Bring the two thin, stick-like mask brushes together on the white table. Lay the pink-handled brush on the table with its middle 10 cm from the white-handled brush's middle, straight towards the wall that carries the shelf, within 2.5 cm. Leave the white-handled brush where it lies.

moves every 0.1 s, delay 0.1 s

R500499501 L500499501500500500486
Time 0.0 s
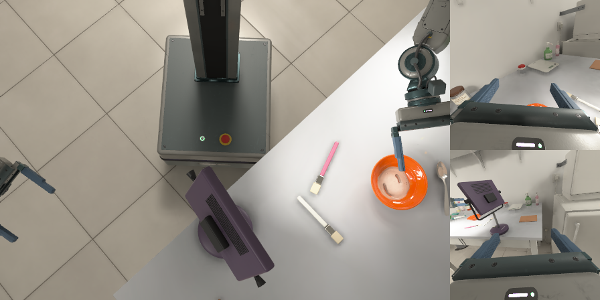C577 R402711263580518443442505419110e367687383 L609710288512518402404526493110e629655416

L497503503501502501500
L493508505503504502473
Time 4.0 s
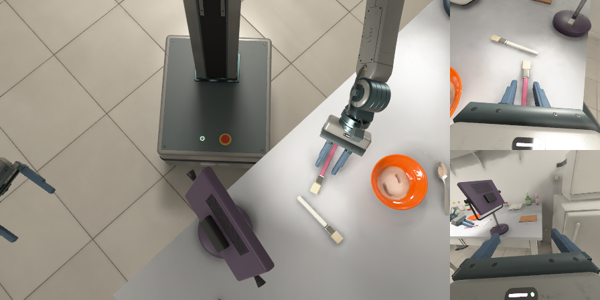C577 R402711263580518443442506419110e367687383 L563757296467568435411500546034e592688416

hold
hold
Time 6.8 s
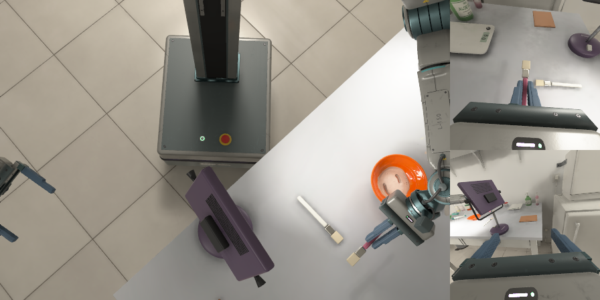C577 R402711263580518443442505419110e367687383 L583742250445567449432500573009e606690367

L483522487
L485524490
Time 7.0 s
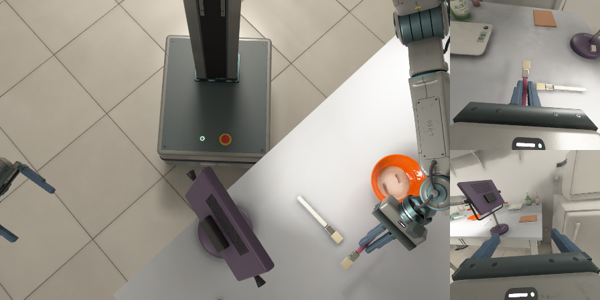C577 R402711263580518443442506419110e367687383 L580746247445567450432500573009e602692364

L489523492
L493521495
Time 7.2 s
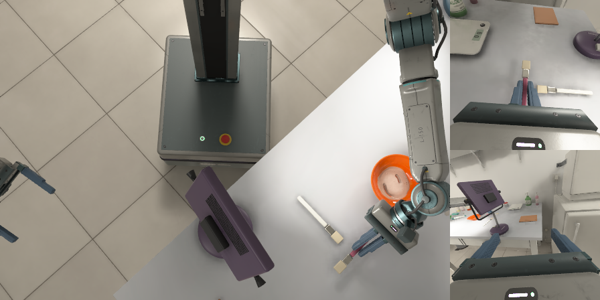C577 R402711263580518443442506419110e367687383 L577750245445567449432500573009e598694362

L496516497
L498511499
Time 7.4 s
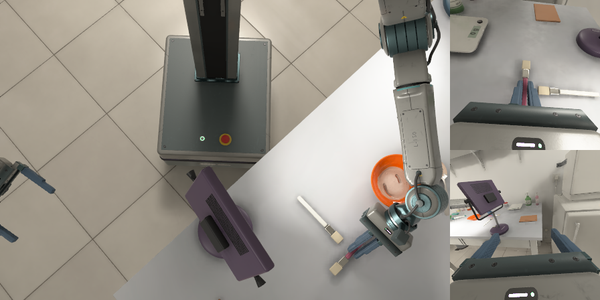C577 R402711263580518443442506419110e367687383 L576754244445567449432500573009e595695359

L499506500
L500502501
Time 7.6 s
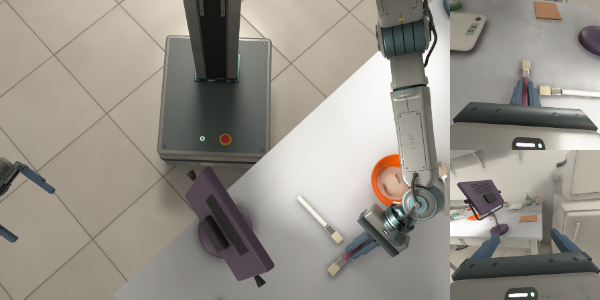C577 R402711263580518443442506419110e367687383 L575756244445567449432500573009e593696358

hold
hold
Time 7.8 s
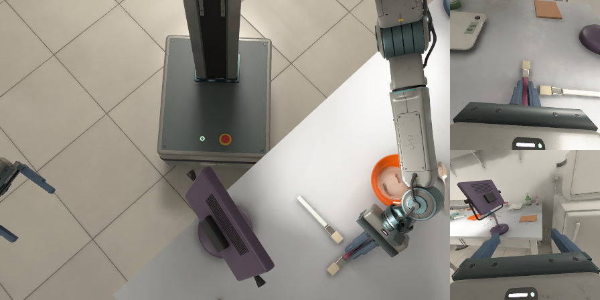C577 R402711263580518443442506419110e367687383 L575756244445567449432500573009e593696358

L500499501500500500512
hold
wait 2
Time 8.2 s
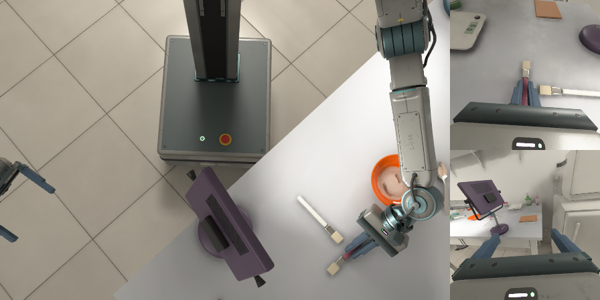C577 R402711263580518443442506419110e367687383 L575756244446567449432500573009e593696358

hold
hold
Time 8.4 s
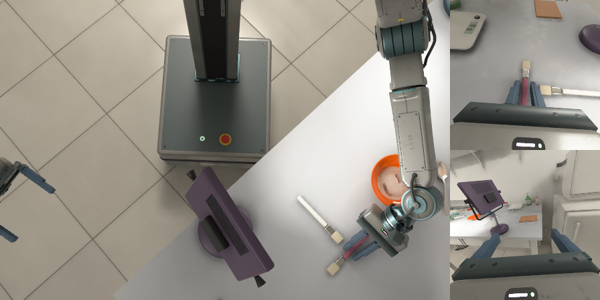C577 R402711263580518443442506419110e367687383 L575757244445567450432500573021e593696358

L500498501
L501493501
L501486501499500500540
L503477503499500500540
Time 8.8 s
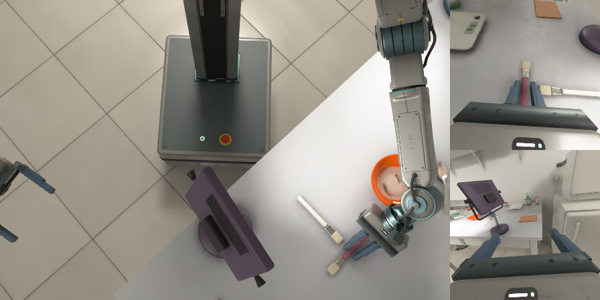C577 R402711263580518443442506419110e367687383 L575756244445567449432500573021e593696358

L505470506500500500540
L510463510500500500540
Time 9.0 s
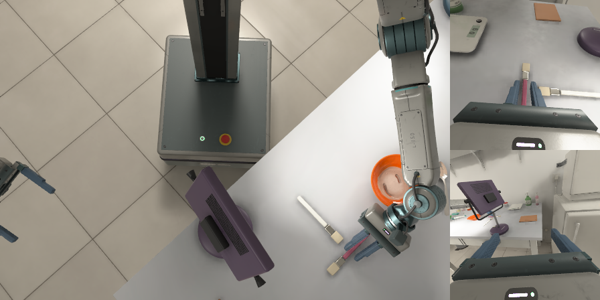C577 R402711263580518443442506419110e367687383 L575753244446567449432500573032e595695360

L515459514500500500540
L519460518500501500538
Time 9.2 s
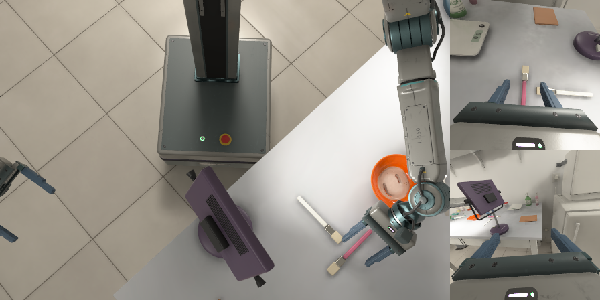C577 R402711263580518443442506419110e367687383 L577747245446567449432500573072e598694362

L521464520
L519471519
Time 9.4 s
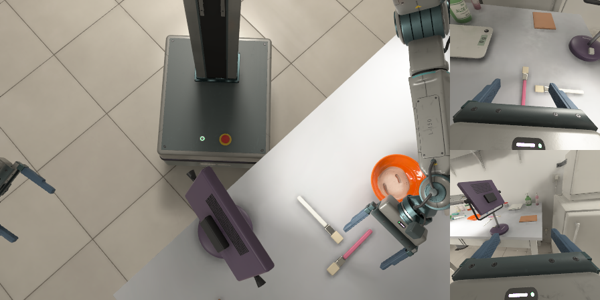C577 R402711263580518443442506419110e367687383 L580740248446567449432501573110e604691366

L516477516
L511485511
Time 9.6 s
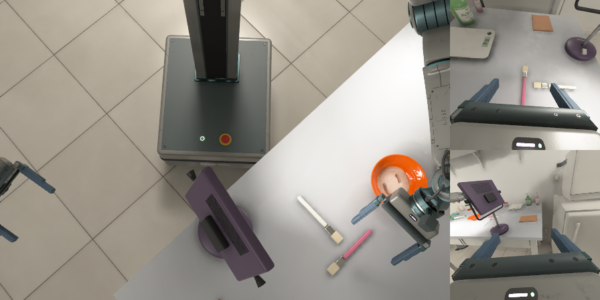C577 R402711263580518443442506419110e367687383 L584735251446567450432500574110e610687369

hold
hold
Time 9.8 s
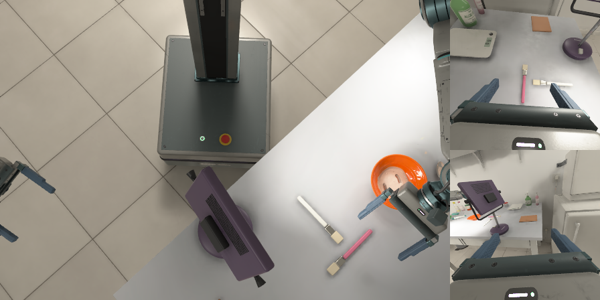C577 R402711263580518443442505419110e367687383 L586732254445567450432500574110e614684371

hold
hold
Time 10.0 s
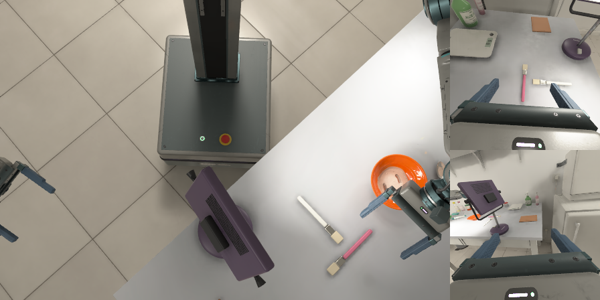C577 R402711263580518443442506419110e367687383 L586731254445567450432500574110e615684372

hold
hold
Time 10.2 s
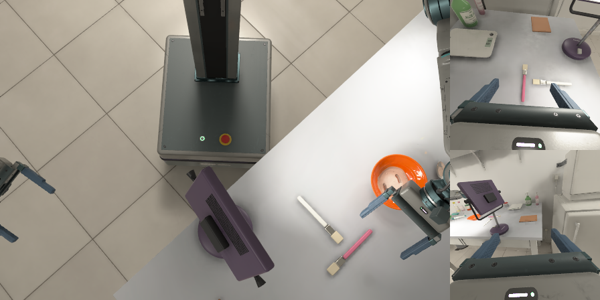C577 R402711263580518443442506419110e367687383 L586731254445567450432500574110e615684372

hold
hold
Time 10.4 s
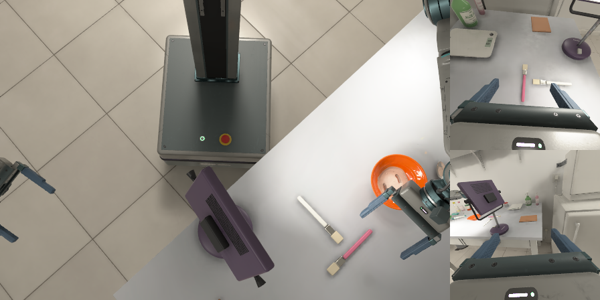C577 R402711263580518443442506419110e367687383 L586731254445567450432500574110e615684372

hold
hold
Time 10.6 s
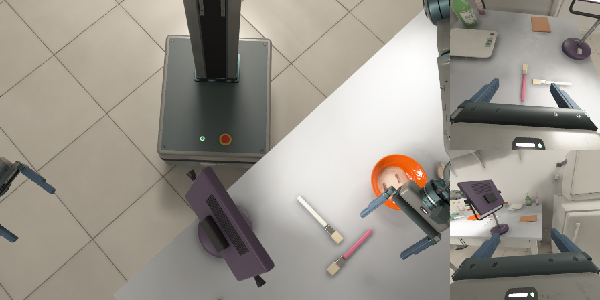C577 R402711263580518443442506419110e367687383 L586731254445567450433500574110e615684372

hold
hold
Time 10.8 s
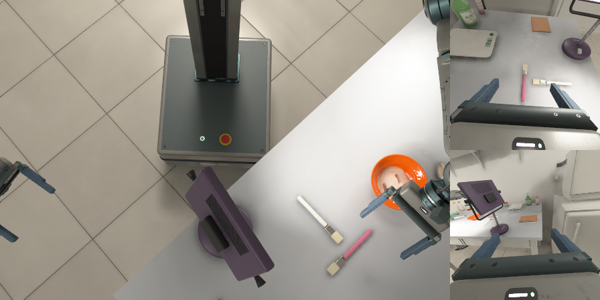C577 R402711263580518443442506419110e367687383 L586731254445567450433500574110e615684372

done
